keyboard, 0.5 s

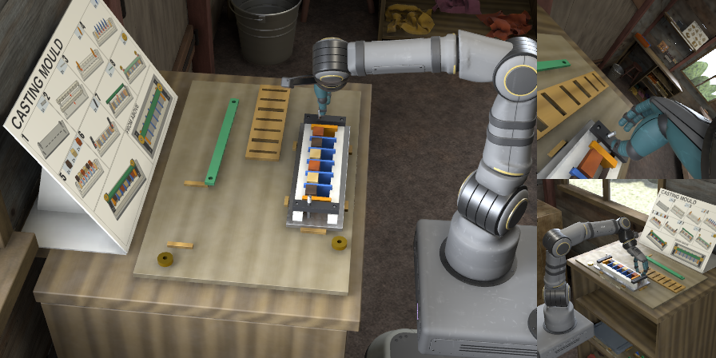R 99 1021 1288, -1 100 2, 12 -2 99, 23, tips 12 21 104, 19 57 106, 5 57 106. Base. Camera 1112, -1 69 73, 100 1 0

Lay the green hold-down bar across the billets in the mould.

> r2 z9 thumb 0 -7 2 index -1 9 2 middle -1 -7 -5
